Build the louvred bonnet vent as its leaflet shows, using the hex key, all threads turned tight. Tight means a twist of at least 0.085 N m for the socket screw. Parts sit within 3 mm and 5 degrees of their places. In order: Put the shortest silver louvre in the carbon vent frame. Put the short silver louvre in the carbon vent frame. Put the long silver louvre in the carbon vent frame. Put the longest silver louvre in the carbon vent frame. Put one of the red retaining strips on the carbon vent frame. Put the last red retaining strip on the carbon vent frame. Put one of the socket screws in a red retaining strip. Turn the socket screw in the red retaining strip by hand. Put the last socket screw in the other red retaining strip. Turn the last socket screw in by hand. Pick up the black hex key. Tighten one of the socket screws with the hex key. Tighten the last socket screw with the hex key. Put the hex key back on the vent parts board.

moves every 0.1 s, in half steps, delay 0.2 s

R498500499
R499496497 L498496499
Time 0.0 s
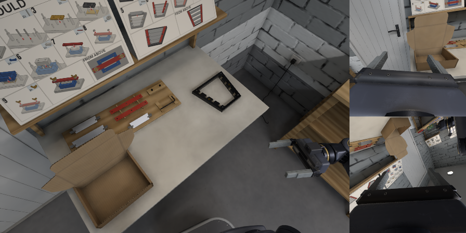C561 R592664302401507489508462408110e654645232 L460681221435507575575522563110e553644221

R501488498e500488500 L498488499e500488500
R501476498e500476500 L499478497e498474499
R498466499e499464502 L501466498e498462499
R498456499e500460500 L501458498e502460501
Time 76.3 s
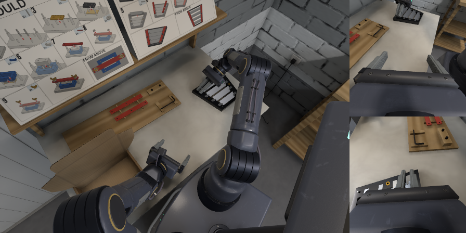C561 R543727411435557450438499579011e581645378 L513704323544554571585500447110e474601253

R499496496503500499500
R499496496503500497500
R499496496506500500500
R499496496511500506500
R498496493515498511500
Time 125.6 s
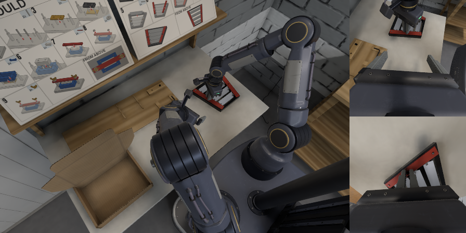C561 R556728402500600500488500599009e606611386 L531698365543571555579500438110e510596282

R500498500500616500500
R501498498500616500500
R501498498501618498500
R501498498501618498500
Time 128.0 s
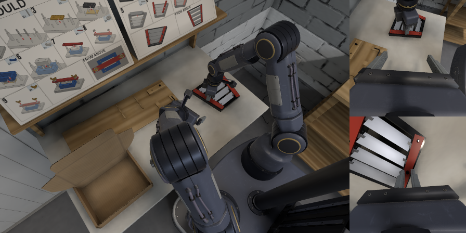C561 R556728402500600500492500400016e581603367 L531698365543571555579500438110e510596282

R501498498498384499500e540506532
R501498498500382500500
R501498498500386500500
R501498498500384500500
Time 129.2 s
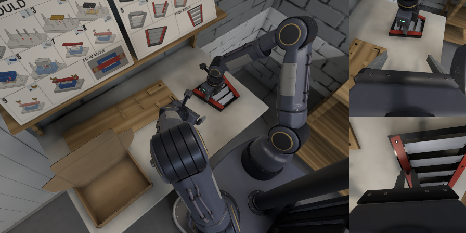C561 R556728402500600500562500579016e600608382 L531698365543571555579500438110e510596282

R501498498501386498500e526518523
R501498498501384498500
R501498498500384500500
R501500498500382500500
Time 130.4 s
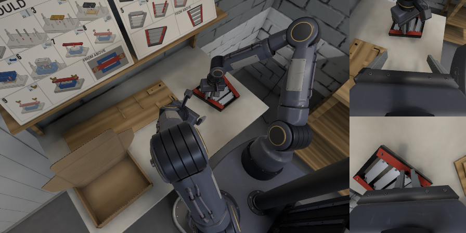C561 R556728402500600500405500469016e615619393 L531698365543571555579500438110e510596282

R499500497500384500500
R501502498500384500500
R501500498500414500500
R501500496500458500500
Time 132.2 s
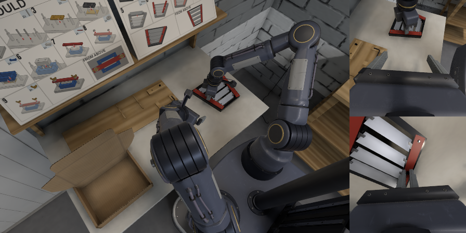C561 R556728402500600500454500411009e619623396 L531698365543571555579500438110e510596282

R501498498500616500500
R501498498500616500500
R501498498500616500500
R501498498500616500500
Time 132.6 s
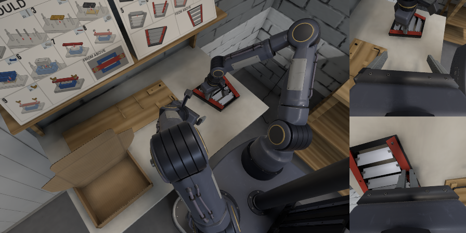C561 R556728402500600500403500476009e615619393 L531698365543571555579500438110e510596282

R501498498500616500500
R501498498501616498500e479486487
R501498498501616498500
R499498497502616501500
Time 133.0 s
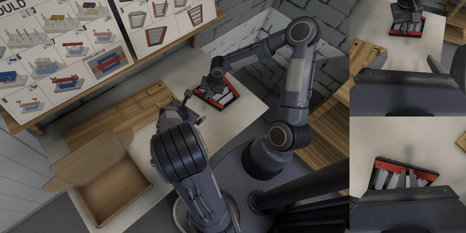C561 R556728402500600500412500547009e610615390 L531698365543571555579500438110e510596282

R499498497502618501500
R499498497500616500500
R501498498500616500500
R501498498500614500500
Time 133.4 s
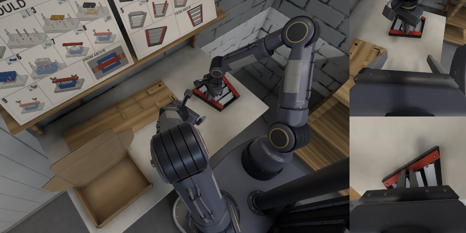C561 R556728402500600500479500598009e605611386 L531698365543571555579500438110e510596282

R501498498500614500500
R501498498500616500500
R501498498500616500500e478490484
R501498498500616500500
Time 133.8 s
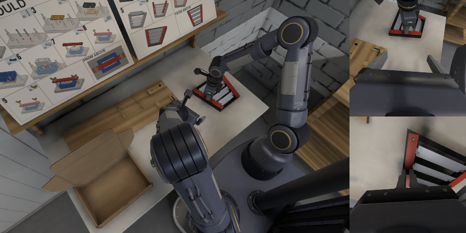C561 R556728402500600500567500574009e600608382 L531698365543571555579500438110e510596282

R501498498500616500500
R501498498500616500500
R501498498500616500500
R501496498500616500500
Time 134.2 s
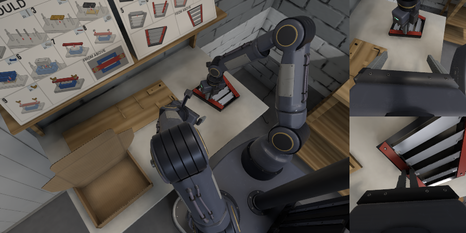C561 R556728402500600499600500509009e594606378 L531698365543571555579500438110e510596282

R501496498500616500500
R501496498500618500500e471494478
R501498498501614498500
R501498498501616498500
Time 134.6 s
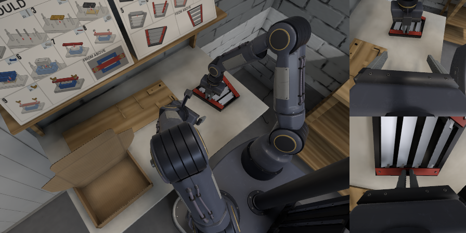C561 R556728402499600499565500424009e588604373 L531698365543571555579500438110e510596282

R501496498502614501500
R501496498502616501500
R501496498500588500500
R500496500500540500507
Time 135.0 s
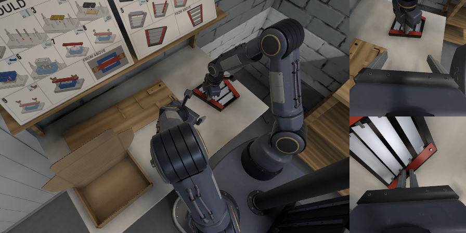C561 R556728402499600500495500400009e580604367 L531698365543571555579500438110e510596282

hold
hold
hold
hold
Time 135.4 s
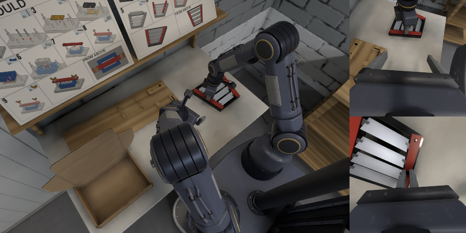C561 R556728403499600500467500406009e579604366 L531698365543571555579500438110e510596282

hold
hold
R501498496500470500500e513500511
R501496496500424500500
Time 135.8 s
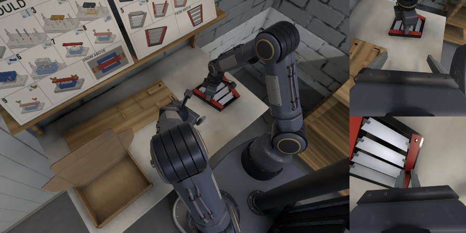C561 R556728403499600500470500405016e579604366 L531698365543571555579500438110e510596282

R503496499500394500500
R501498498500384500500
R501498498500386500500
R501498498500384500500
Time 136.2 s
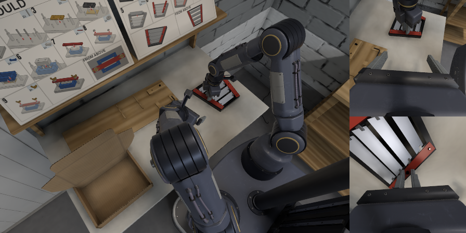C561 R556728402500600500534500406016e585604370 L531698365543571555579500438110e510596282

R501498498500382500500e537508529
R501500498500386500500
R502498501500384500500
R501498498500384500500
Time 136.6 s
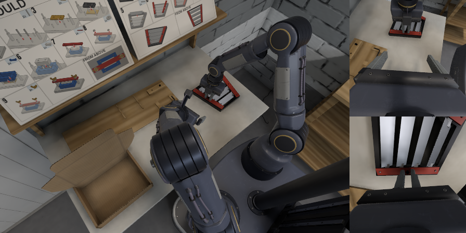C561 R556728402500600500593500464016e592605376 L531698365543571555579500438110e510596282

R501498498500382500500
R501500498500386500500
R501498498500384500500
R501498496500382500500
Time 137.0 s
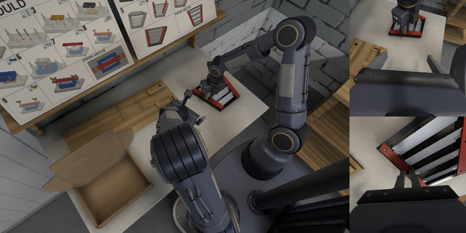C561 R556728403500600500589500545016e598607380 L531698365543571555579500438110e510596282

R501498498500382500500
R501500498500384500500
R501500498500386500500
R501500498500384500500e526518523
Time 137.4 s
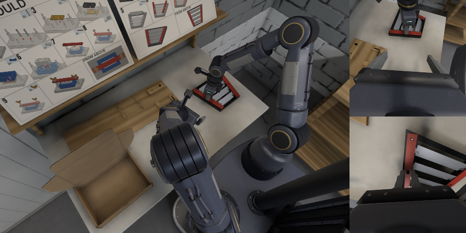C561 R556728402500600500514500599016e603609384 L531698365543571555579500438110e510596282

R501498498500382500500
R501498498500384500500
R501498498500382500500
R501498498500382500500
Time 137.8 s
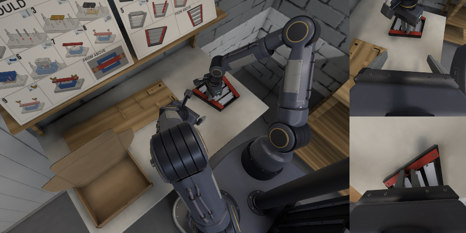C561 R556728402500600500435500576016e609613388 L531698365543571555579500438110e510596282

R501498498502382501500
R501500498502386501500
R499500497500384500500e524526518
R499498497500382500500
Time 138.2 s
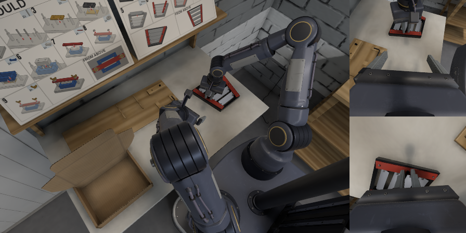C561 R556728402500600500400500500016e613616391 L531698365543571555579500438110e510596282

R501498498500384500500
R501498498500384500500
R501500498500386500500
R501502498500384500500
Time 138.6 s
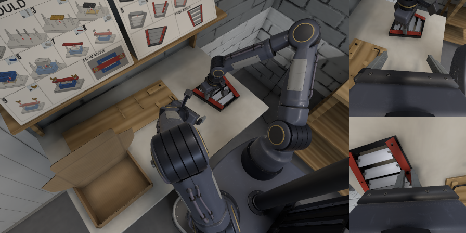C561 R556728403500600500434500425016e618621394 L531698365543571556579500438110e510596282

R501502498500412500500
R501502498500458500500
hold
hold
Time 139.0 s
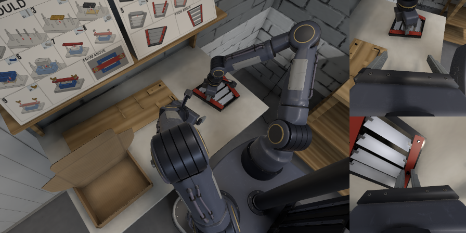C561 R556728403500600500478500402016e620625397 L531698365543571555579500438110e510596282

R499498497500500500494
hold
hold
R501498496500500500497
hold
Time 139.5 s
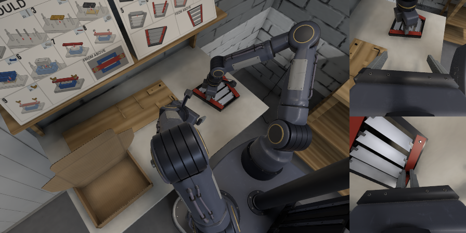C561 R556728403500600500478500402010e620625397 L531698365543571555579500438110e510596282

R501498498500500500497
R501498498
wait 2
R501498498502530501500e500498500
R501498498502576501500
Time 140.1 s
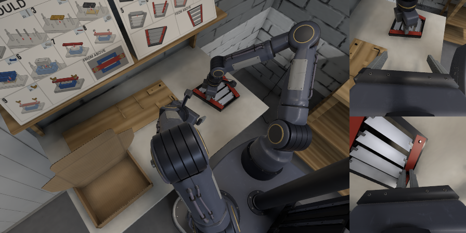C561 R556728402500600500478500402009e620625397 L531698365543571555579500438110e510596282

R501498496500608500500
R501498496500616500500
R501498496500616500500
R501498498500618500500
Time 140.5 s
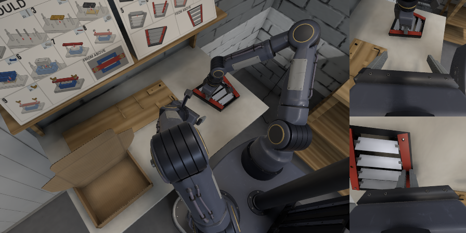C561 R556728402500600500423500437009e617621395 L531698365543571555579500438110e510596282

R501498498500616500500
R501498498500616500500e480484489
R499498497500614500500
R499498497500616500500
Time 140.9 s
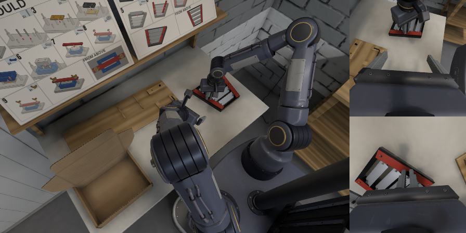C561 R556729402500600500404500527009e613617392 L531698365543571555579500438110e510596282

R499498497500618500500
R499496497500618500500
R501496498500616500500
R501496498500618500500
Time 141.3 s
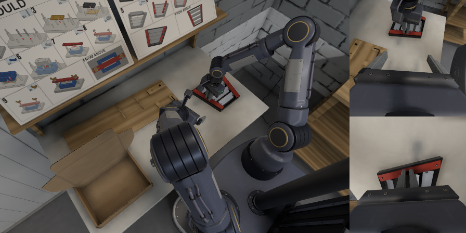C561 R556729402500600500448500585009e608613388 L531698365543571555579500438110e510596282

R501496498500616500500e480490485
R501496498500618500500
R501496498500616500500
R501496498500616500500
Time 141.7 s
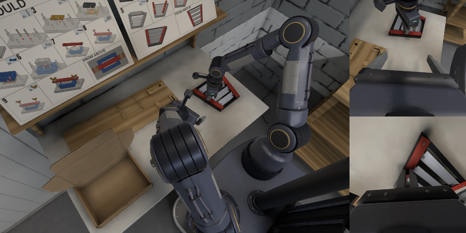C561 R556729402500600500530500595009e603610384 L531698365543571555579500438110e510596282

R501496498500616500500
R501496498500614500500
R501498498500614500500
R501498498500616500500
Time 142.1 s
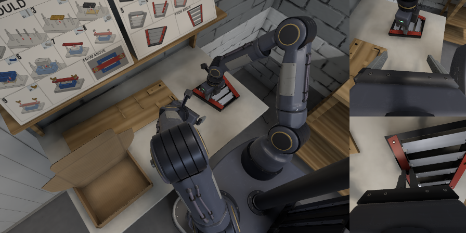C561 R556728402500600500595500531009e598607380 L531698365543571555579500438110e510596282

R501496498500618500500
R501496498500616500500e473492481
R501496498500614500500
R501496498500616500500
